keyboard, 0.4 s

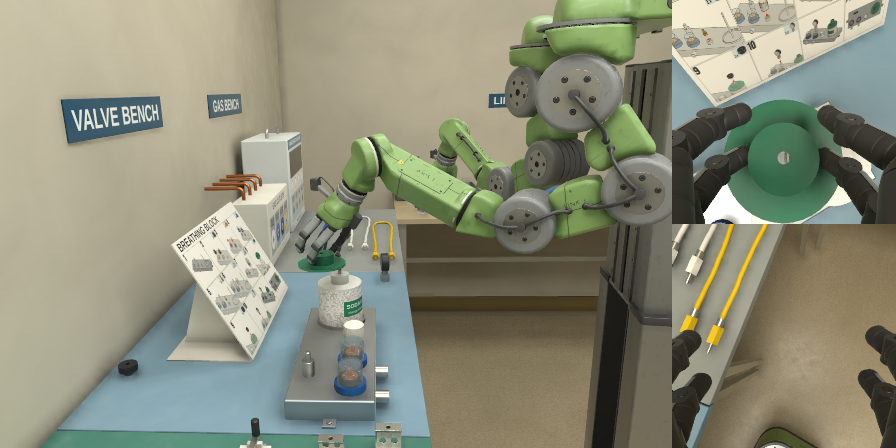R 309 353 1664, -15 88 45, 95 0 30, 119, tips 19 -68 146, 18 67 147, -18 67 147, -18 -67 146. L -54 332 1075, -48 82 31, 56 1 83, 47, tips 18 31 147, 18 -31 147, -18 -32 147, -18 33 147. Base. Camera 1407, -1 25 97, 100 3 0

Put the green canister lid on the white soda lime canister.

L> d34 f5 w38 e3 ring 0 -1 0
